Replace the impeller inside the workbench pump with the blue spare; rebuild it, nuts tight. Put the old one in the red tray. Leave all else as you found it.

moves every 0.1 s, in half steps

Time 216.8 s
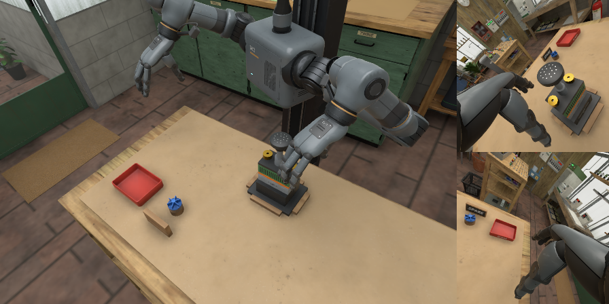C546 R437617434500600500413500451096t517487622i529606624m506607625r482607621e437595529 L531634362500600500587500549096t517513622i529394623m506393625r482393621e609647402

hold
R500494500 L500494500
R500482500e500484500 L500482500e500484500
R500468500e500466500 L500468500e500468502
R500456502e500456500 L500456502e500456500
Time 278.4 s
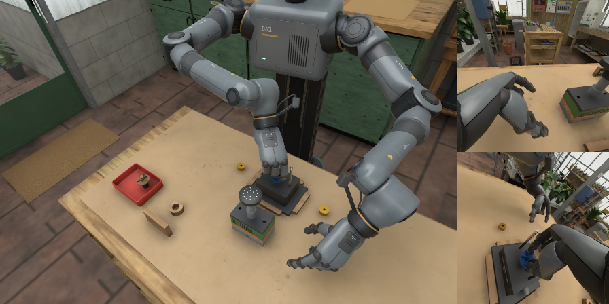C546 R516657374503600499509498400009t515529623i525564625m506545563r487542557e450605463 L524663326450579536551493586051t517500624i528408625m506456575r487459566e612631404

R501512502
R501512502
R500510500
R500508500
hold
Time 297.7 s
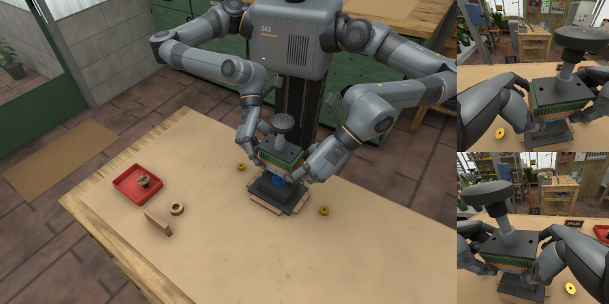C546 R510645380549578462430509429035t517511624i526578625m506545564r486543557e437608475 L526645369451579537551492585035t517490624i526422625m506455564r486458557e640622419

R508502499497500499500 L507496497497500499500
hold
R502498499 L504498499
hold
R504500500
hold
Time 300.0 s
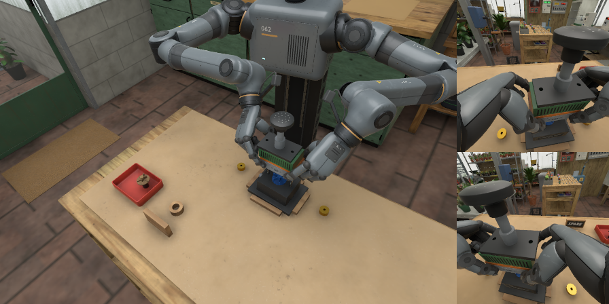C546 R510644380551577461431509428035t517511623i526579625m506545564r486543557e437608475 L526644369452581535550493586035t517490624i526422625m506455564r486458557e640621419

R504500499497498499500 L506496500
R504500499499496498500 L506496500499498498500
R506500498 L508496499
L508496499500498500500
R506500500499498498500 L508498499500496500500
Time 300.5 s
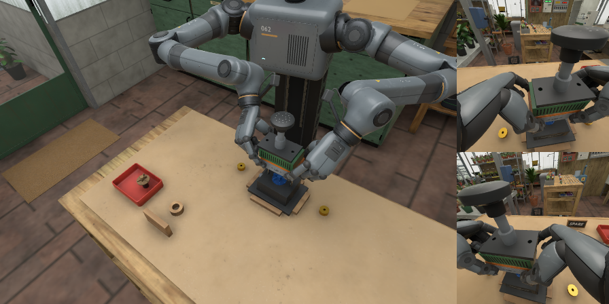C546 R510644380552576461432509427035t517510623i526578625m506545564r486543557e436609476 L526644369453582534549492587034t516490624i526422625m506455564r486458557e640620419

R506502498
R506504498 L506500500497498499500
R506508500500498500500 L506504500
R504498500 L506498500500500500500
Rt501520498 L506498498503500501500
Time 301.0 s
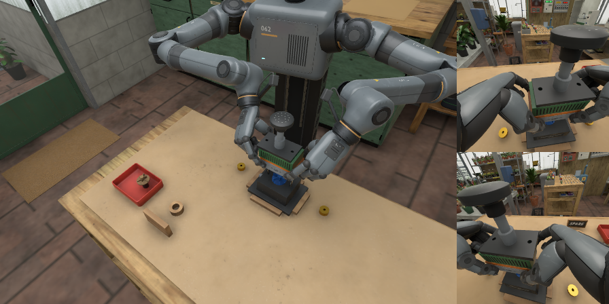C546 R510644380553576461433509427035t517510623i526578625m506545564r486543557e436609476 L526644369453582533549493587034t516489624i526421625m506455564r486458557e640620419

L507498497
hold
Lt504483498
hold
R506496500 L508496499
R506492500 L508490499499498498500
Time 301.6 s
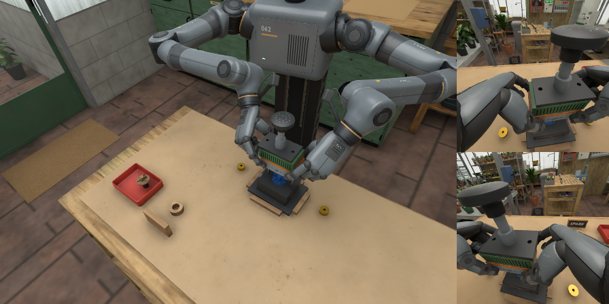C546 R510644380553576461433509427035t517510623i526578625m506545564r486543557e436609476 L526644369453582533548493587034t517489624i526421625m506455564r486458557e640620419

R506490500 L506488500
R504492500
hold
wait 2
L503494503498500501500
R501496504497498499500
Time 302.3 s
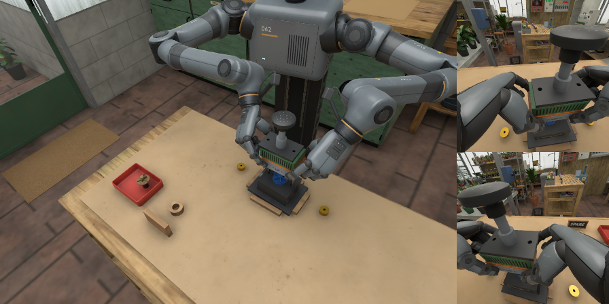C546 R511643379553576461433509427035t516510623i526578625m506545564r486543557e436609476 L527643369453582532548493587034t516489624i526421625m506455564r486458557e640619419

R501498504 L504494500499500498500
R503498503499500498500 L504496500499500498500
R505500502499500498500 L504496500497500499500
R505500502497498499500 L507496502
R505500502497498499500 L507496501499500498500
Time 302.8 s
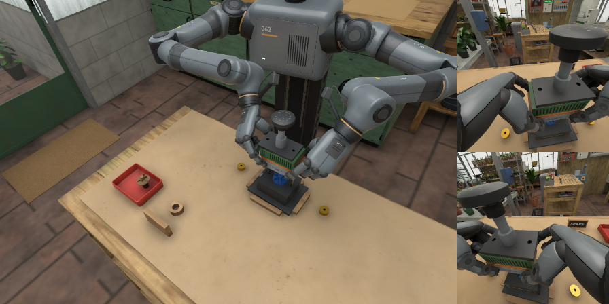C546 R511643380553574459432509427035t516510623i526578625m506545564r486543557e436609476 L527643369454583532549494587034t517489624i526421625m506455564r486458557e640619418

L504496500499500498500
R505502502499500498500 L504498500
R505504502 L506500500
R503498501 L503498501
R504498500 L504498500500500500500
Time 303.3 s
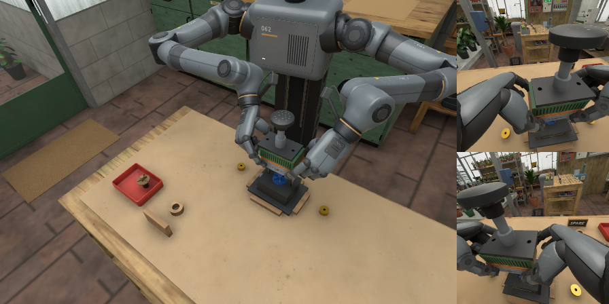C546 R510643380554573458432509428035t516510623i526578625m506545564r486543557e436610477 L526643369455584531549494587034t517489624i526421625m506455564r486458557e640619418

hold
hold
R505498502
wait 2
R507496501 L506494500
R507492501 L506490500
R505490502 L506488500
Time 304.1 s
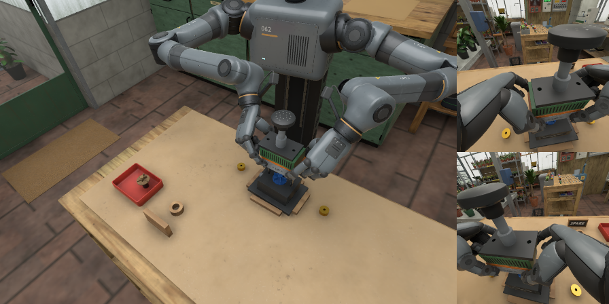C546 R511643380554573459432509428035t516511623i526578625m506545564r486543557e436610477 L527642369455584532549494587034t517489624i526421625m506455564r486458557e640619418

hold
hold
hold
hold
R503498503 L503496503499498498500
R501498504499496498500
